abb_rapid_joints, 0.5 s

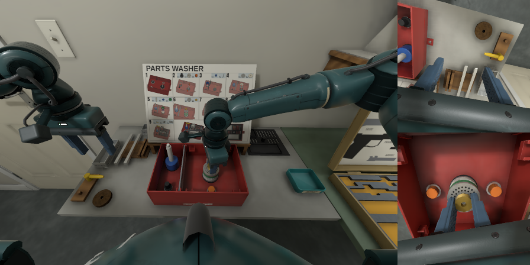R joints 106 22 -110 112 98 -72 166, 373 -43 91, 0 0 -100, 98 18 0, 25. L joints 118 69 -102 126 -74 96 -124, 348 273 204, 0 0 -100, 1 100 0, 67. Torso joints 363. Base. Head 0 42. Camera 113 0 478, 74 0 -67, 0 -100 0
T_ROB_R: MoveAbsJ [105.7,21.9,-110.3,112.5,98.4,-71.6,166.3], vmax, fine, tool0;
T_ROB_R: g_MoveTo 25.1;
T_ROB_L: MoveAbsJ [118.4,68.7,-102.3,125.5,-73.6,95.6,-124.2], vmax, fine, tool0;
T_ROB_L: g_MoveTo 66.5;
Set_torso [363.0];
Set_base [0.0,0.0,0.0];
Set_head [0.0,42.1];

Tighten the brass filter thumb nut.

T_ROB_R: MoveAbsJ [105.8,21.9,-110.2,112.6,98.5,-71.6,167.4], vmax, fine, tool0;
T_ROB_R: g_MoveTo 36.1;
Set_base [-0.2,0.1,0.0];
